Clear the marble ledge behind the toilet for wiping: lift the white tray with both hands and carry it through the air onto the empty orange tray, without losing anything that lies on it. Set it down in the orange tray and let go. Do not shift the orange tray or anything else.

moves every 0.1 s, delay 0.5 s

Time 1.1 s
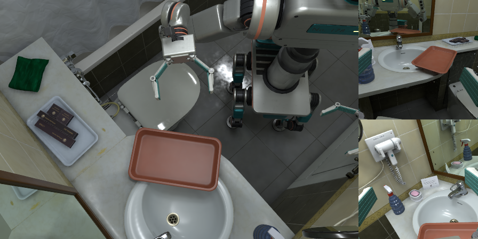C573 R504708334510507401401511491144e494782430 L628746316406507468470519593144e739801372

hold
R496502498501500499500 L497502501502500500500
R491506496503501496492 L493504502504501500494
R482509493505502492500 L488507504507501500500
R473512490507503489492 L485509505510501500493
R464513489509505485500 L480510508513502500500
R457515489510506482492 L475511511515502500494
R453517489511507480500 L470513513518503500500
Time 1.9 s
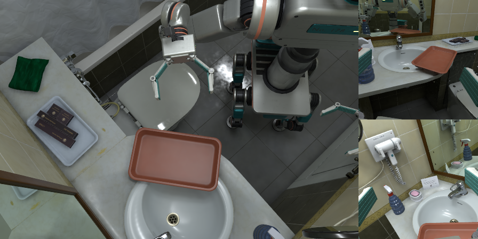C573 R503708334510507401401511491140e494781430 L628747316406507468470518594140e739801372

R451519490511508479493 L467513514519503500494
R451519491511508479500 L465514515521503500500
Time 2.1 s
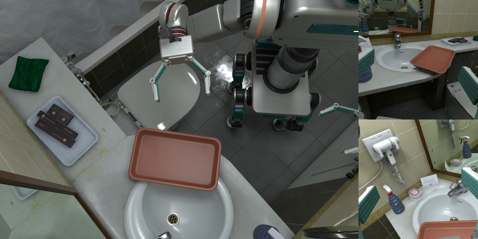C573 R500710333509510401402516493132e493781431 L626748316405508469470514594134e737802372

R451520492511509479492 L465514515521503500494
R451520493511509479500 L464513516521503500500
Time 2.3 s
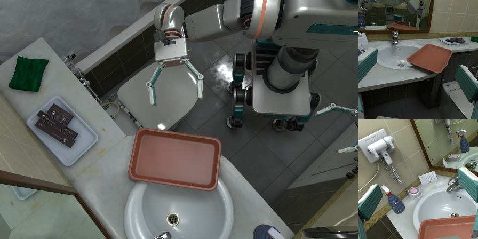C573 R495712331508514401403524496124e492779431 L623749318405510470471507595127e734802371

R452521494511510479492 L464513516521504501493
R452522496511511479500 L465513516520504501500e465505502
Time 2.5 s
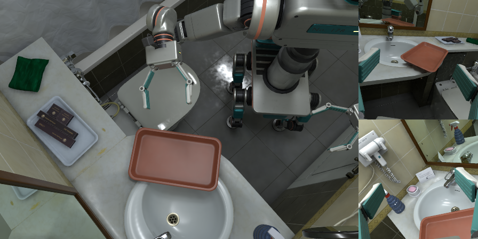C573 R487714329506519402406534501115e490777431 L619751320405513473473498596121e729803370

R453522498511511479492 L465514515521504500494e465505504
R454522499510512479500 L465513515521503500500
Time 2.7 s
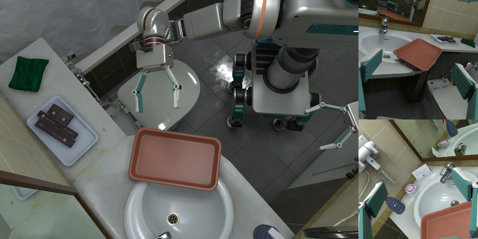C573 R480717328505524403411545507108e489774431 L613753322404516476474487596114e724804369

R455522500510512480492 L465513516521503500494
R455523501510513480500 L465513516520503500500
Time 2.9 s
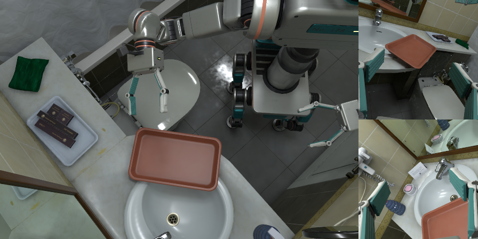C573 R472720327503529404417554514100e487772431 L607756324404518480476476594108e719804369

R456523503510513480492 L465514516520503500494
R457523505509513480500 L465513515520503500500
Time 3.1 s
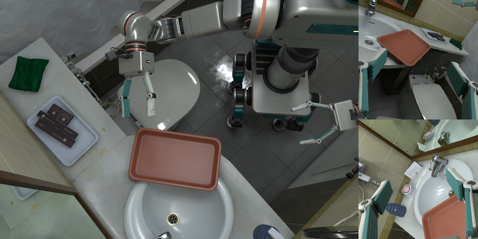C573 R465724326502534406425562522091e486769431 L602758327403519484478466591101e714805370

R458522506509514481500 L465513515521503500500e475499503
R466518506507512485500 L471510513517503500500e492495491
